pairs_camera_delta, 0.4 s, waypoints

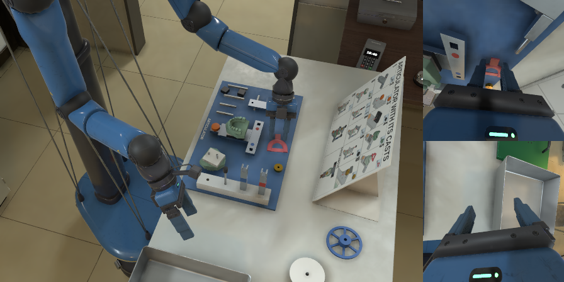R -57 202 1110, 43 81 39, -4 45 -89, 86. L 218 -19 1451, -3 89 46, 99 8 -9, 34. Base. Camera 1157, -2 -62 -78

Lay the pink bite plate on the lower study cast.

R: position x=+0 y=+0 z=+0 rotation rx=+0.1 ry=-0.1 rz=+0.0 | L: position x=+0 y=+0 z=+0 rotation rx=+0.0 ry=+0.1 rz=+0.0 grip=-18 | base forward=+0 left=+0 turn_left=+0.0
